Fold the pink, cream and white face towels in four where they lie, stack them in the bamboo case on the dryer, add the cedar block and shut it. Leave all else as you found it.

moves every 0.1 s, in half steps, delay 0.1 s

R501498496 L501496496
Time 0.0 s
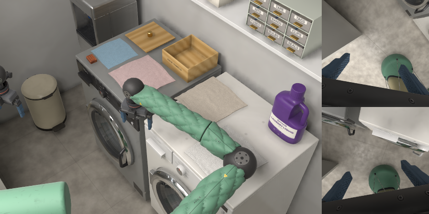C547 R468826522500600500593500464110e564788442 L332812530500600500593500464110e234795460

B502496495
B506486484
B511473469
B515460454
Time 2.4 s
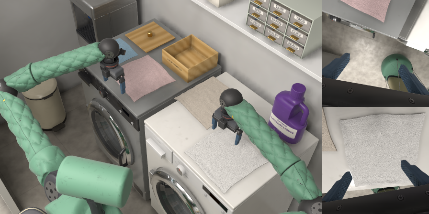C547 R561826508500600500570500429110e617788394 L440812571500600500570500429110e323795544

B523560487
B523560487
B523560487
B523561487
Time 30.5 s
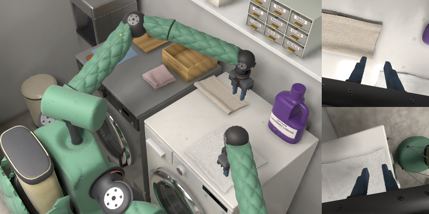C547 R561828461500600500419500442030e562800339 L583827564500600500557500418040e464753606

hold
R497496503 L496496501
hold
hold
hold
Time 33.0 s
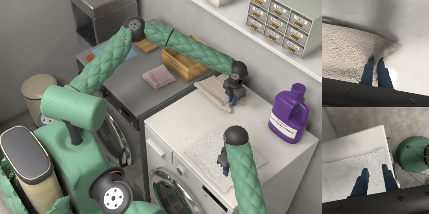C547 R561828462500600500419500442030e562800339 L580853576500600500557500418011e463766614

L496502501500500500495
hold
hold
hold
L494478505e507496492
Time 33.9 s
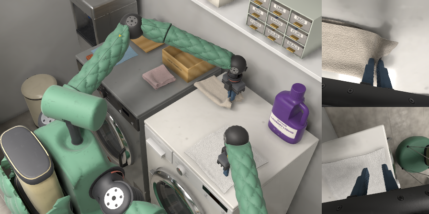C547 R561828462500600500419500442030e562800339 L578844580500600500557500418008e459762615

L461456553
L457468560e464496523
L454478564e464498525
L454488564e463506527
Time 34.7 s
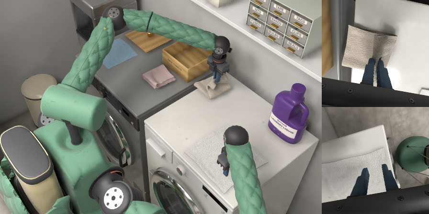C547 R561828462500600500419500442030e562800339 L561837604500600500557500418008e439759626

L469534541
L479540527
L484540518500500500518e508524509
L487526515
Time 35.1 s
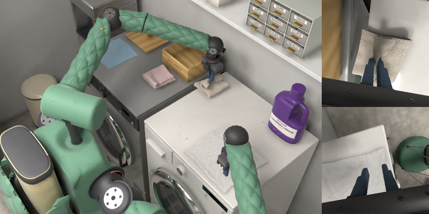C547 R561828462500600500419500442030e562800338 L556847611500600500557500418011e433764632

L487506517500500500529
L484496518
L484494518
L488496513
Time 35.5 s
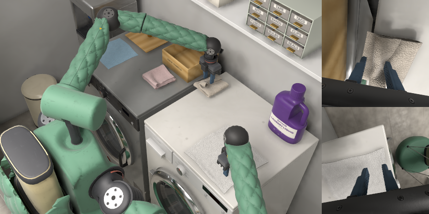C547 R561828462500600500419500442030e562800339 L554847615500600500557500418040e431765633

hold
L498498499
hold
hold
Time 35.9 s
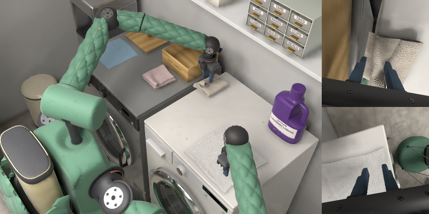C547 R561828462500600500419500442030e562800338 L553847616500600500557500418040e430765634

hold
L494482505500504500500
L492466506500510500500
L487446502500518500500e495486494
L480436490500524500500e492480493
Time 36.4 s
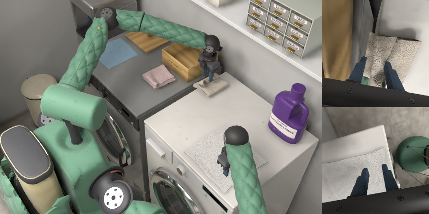C547 R561828462500600500419500442030e562800339 L552843616500600500554500416040e428763634

L474440455501532498500e492480493
L469460420500540500500e497486495
L466478390500546500500e509490492
L465486377500546500497e515492490
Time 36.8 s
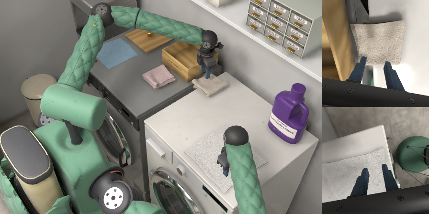C547 R561828462500600500419500442030e562800338 L548834607500600500535500406040e425759633

L464492368500548500500e522494488
L463492364500550500495e530492484
L462492366499548502500e535492481
L462492366498548501500e540492478
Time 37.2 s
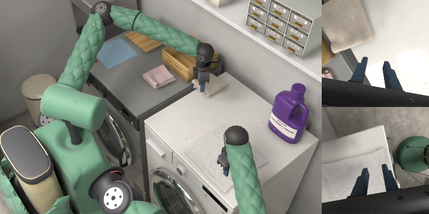C547 R561828462500600500419500442030e562800339 L541832577501600501496501400035e428754629

L462492368498548501500e545494476
L462492366500548500496e552494472
L464492368500546500500e555494468
L463492362498548499500e563494462
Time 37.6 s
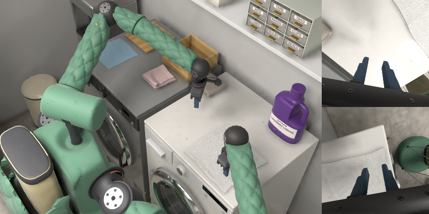C547 R561828462500600500419500442030e562800339 L535831553500600501467501406031e434752626

L464492368498548501500e564496458
L462492368499548502497e570496454
L463492370500546500500e571496450
L466492382498542499500e567498451
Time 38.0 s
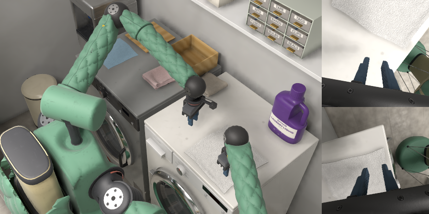C547 R561828462500600500419500442030e562800339 L528830525500600501436501423028e446749617

L474494411498532501500e554502459
L481494442498522501500
L490496472
hold
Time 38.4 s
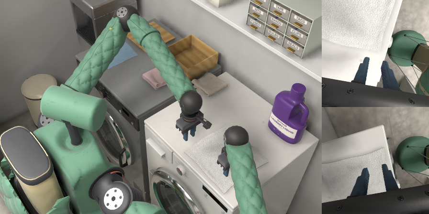C547 R561828462500600500419500442030e563800339 L523829505500600500420500440028e456747609

L498498501500500500500
hold
R496500499 L498500499
R493520496 L502520499
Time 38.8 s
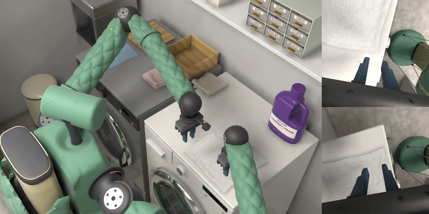C547 R561828462500600500419500442030e562800339 L523829504500600500419500442028e457748608

R490544491 L506544500
R486572485 L510572501e534538498
R484588485 L512588501501502498500e539544495
R484588489 L506588502e537546496
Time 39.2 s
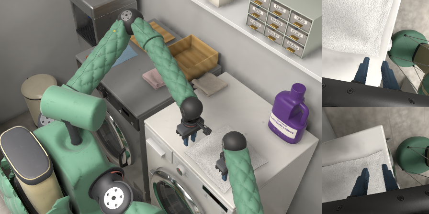C547 R560837460500600500419500442030e561803336 L524837504500600500419500442028e460752608

R493570496 L500570500e530540498
R494546498 L498546501
R498524499500500500484 L498526501500500500486
R501508502 L501508502
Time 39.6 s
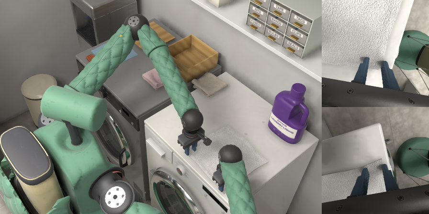C547 R558853458500600500419500442030e559807333 L526853504500600501418500442028e465758608

R507500506500500500490 L507502506500500500490
R510502509498500499490 L510502509500498500490
R510500509498500499493 L510502509500498500490
R507500506500500500491 L506502508
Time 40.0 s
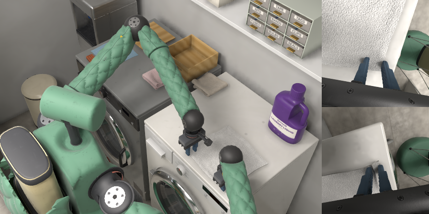C547 R559854459500600500419500442017e560807334 L527854505500600501419500442028e466760608

R501500502500500500491
R498500499500500500495 L498502501500500500491
L498502501500500500491
hold
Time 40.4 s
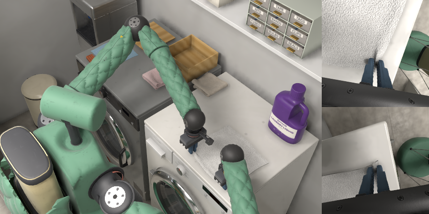C547 R560854460500600500419500442009e560807335 L528854506500600500419500442009e466760608

hold
hold
R503474505e506488508 L503476505
R510448509e509478511 L510450509
R522434519 L522434519500500500495
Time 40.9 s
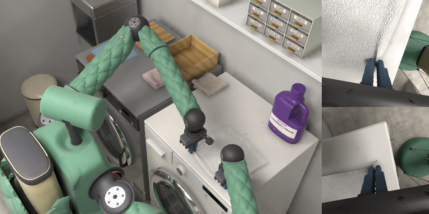C547 R561852460500600500419500442004e560806335 L528852506500600500419500442008e465760608

R530438526 L530438526e489488503
R544444536 L546444534e493492502
R553454541 L555456539e499502502
R560466545 L562466545e505512504
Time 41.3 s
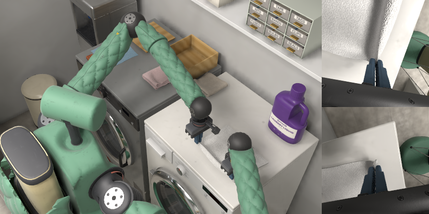C547 R567840465500600500419500442004e564801341 L535840511500600500419500442004e462756609

R563476548 L564476550e510516503
R566488551 L566488551e516522501
R565498548 L565500548501500498500e518528501
R562512545 L561512547e523532499
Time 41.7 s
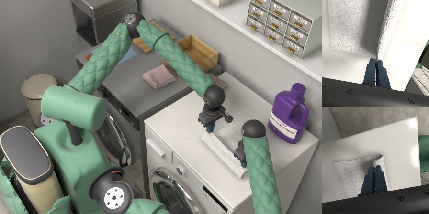C547 R581836475499600500419499442004e571796351 L549836521499600500419499442004e462757610

R556522544 L558522544e526536497
R548532537 L549530537e528538496
R539538530 L541538531e526540497
R527544521 L527546521e526538495
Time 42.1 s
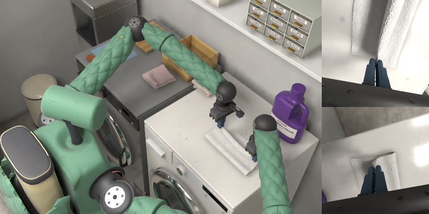C547 R594841485500600499419499442004e576795362 L562841531499600500419500442004e466764610

R517544513501500498516 L517546513501500498515e524538497
R510526509 L510528509e518528497
R508508509500500500526 L510508509500500500521
R508494509 L510494509
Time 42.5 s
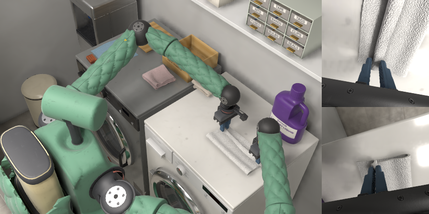C547 R598849488500600500419500442012e577796364 L566849534500600500419500442019e468768611

R508494509 L508494509
R505494506
L499496502
hold
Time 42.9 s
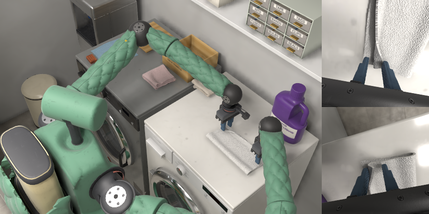C547 R600849490500600499419499442030e578796365 L568849536500600500419500442030e469769610

hold
hold
R499484502501494498500 L499482502501496498500
R498468506501488498500 L498468506501490498500
R492450514500476500500 L489452517500480500500e489480501
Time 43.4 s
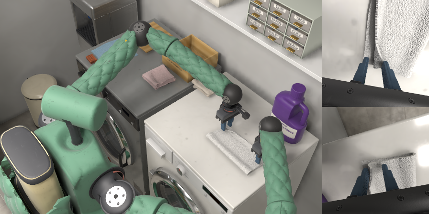C547 R600848489500600500420500441030e578796365 L568848536500600500419500441030e468768610

R480444525500464500500 L475448534500470500500e473476513
R460450543500450500500 L451454559498464499500e449476533
R439460559500438500504 L429470577498460499500e429484550
R425468572500428500500 L414482594500458500500e414490560
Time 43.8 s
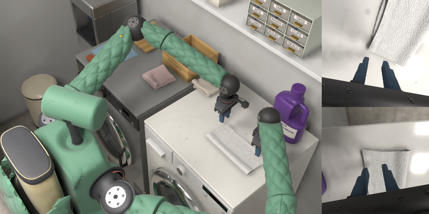C547 R597838494500600500436500423030e580792370 L564839542500600500432501427030e461762614

R420474574500426500507 L409486596500458500504e408492558
R420478572500426500500 L409488596500460500500e402496557
R418478574500426500500 L409486598500458500506e397498553
R420478572500428500500 L409490596499458502500e398502549
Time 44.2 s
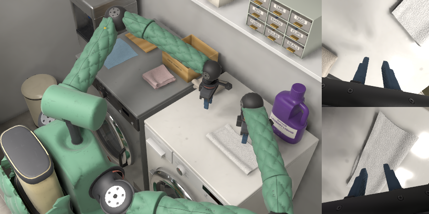C547 R581833509501600500483500401037e584788384 L546836562501600500456501410033e438758626

R420478574500428500503 L409488598499458502500e395504546
R421478571499430502500 L409488598500458500500e392508541
R426480566499434502500 L409488598500458500504e391514537
R444484550500448500500 L407490598500458500500e390518532
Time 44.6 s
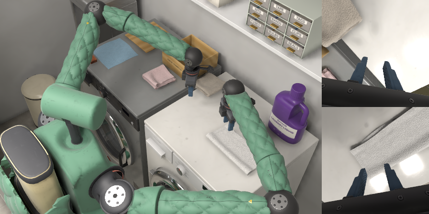C547 R563829526500600500540500408040e587783405 L525834584501600500489500401040e407758638

R463488533500466500500 L409488596500460500500e392518527
R481492515 L407490596499460502500e393524523
R493496504502496501500 L409488596501458502504e394528519
L412488595502458501500e398530514
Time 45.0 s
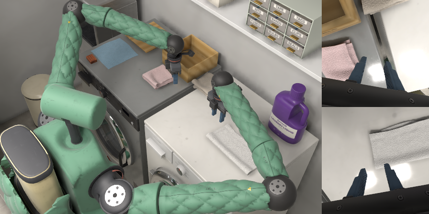C547 R556827532500600500558500419040e588782410 L508832602501600499515499401040e388761642

R501498496500500500500 L412488595500458500500e399532510
L415488592500462500500e407534506
L421490583499464502500e422532502
L440492564501472502500
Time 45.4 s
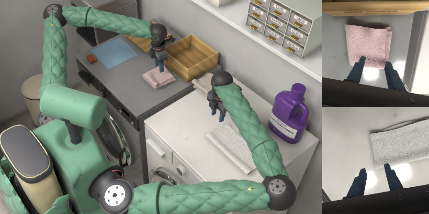C547 R556827532500600500558500419040e588782410 L487830624501600500546499411044e359769643

L460494543502482501500
L482494518502490501500
hold
L499496498
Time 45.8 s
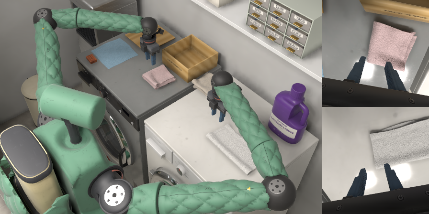C547 R556827532500600500558500419040e588782410 L480830632501600500557499418044e353772643

hold
hold
hold
L502496494
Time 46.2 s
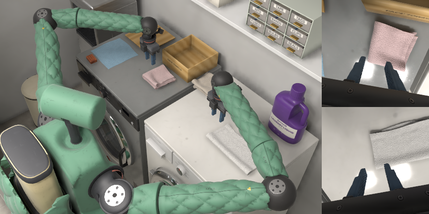C547 R556827532500600500558500419040e588782410 L480830632500600500557500418044e353772643

R502498494 L504496495
hold
R499498496 L501498496
hold
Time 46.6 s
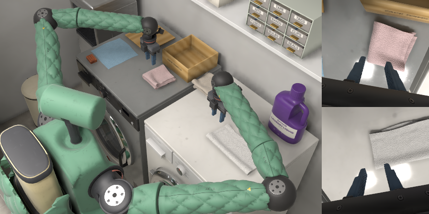C547 R556827532500600500558500419040e588782410 L480830632500600500557500418044e354772643

hold
R506514495 L499496498
R512534493
R522558490500498500500
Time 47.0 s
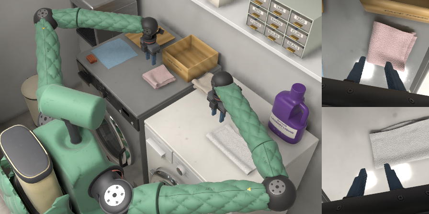C547 R556828532500600500558500419040e588782410 L480830632500600500557500418044e354772643

R526572489e508542494
R521576492e507538496
R514570494e506534500
R507556496e505528504
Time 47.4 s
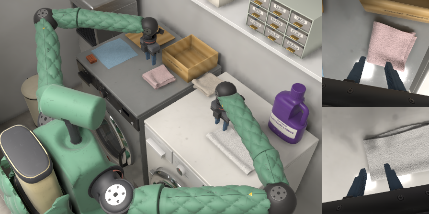C547 R561842530500600500559500419040e589790407 L480830632500600500557500418044e354772643

R501546496
R501528498
R501516498502500501487
R502504494
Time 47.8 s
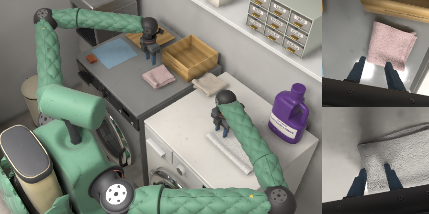C547 R562853530500600500559500419040e590794407 L480830632500600500557500418044e354772643

R505502489500500500490
R506502487500500500490
R508502488500500500490
R508502488500500500490
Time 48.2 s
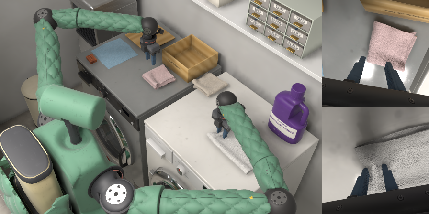C547 R563853529500600500559500419030e590795405 L480830632500600500557500418044e354772643

R508502488500500500490
R505502491500500500491
R502502494500500500490
R499502496500500500492
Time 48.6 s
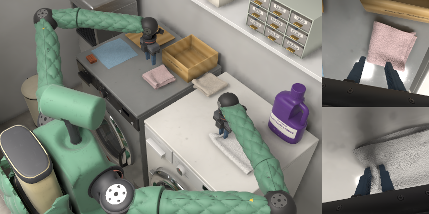C547 R564853527500600500559500419016e589795403 L480830632500600500557500418044e354772643

R499502496500500500495
R499500496500500500495
hold
hold
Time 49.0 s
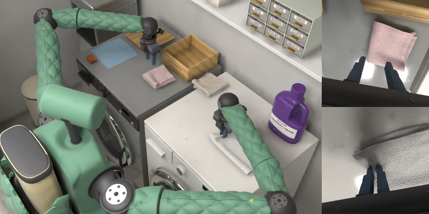C547 R564853527500600500559500419008e589795403 L480830632500600500557500418044e354772643

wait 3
R502476492
R508452486
R516440475
R521442464e492482471
